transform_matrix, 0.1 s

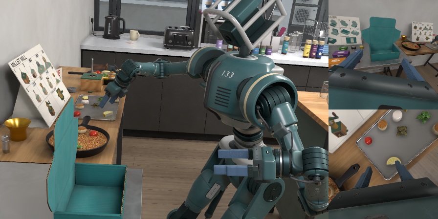R 439 -389 78, 36 -38 -85, -74 -67 -1, 66. L 342 448 222, 83 -53 -17, -56 -82 -15, 110. Base. Camera 763 1106 621, -35 -87 -34, -94 34 8
right matrix: 0.566 -0.740 0.364 0.439 -0.634 -0.673 -0.382 -0.389 0.527 -0.015 -0.849 0.078; gripper: 0.066
left matrix: 0.058 -0.556 0.829 0.342 -0.215 -0.818 -0.533 0.448 0.975 -0.148 -0.168 0.222; gripper: 0.110
base: 0.000 0.000 0.000

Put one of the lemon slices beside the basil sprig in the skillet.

right matrix: 0.500 -0.803 0.324 0.426 -0.687 -0.595 -0.417 -0.416 0.528 -0.014 -0.849 0.061
left matrix: 0.059 -0.556 0.829 0.343 -0.215 -0.818 -0.533 0.448 0.975 -0.147 -0.168 0.222
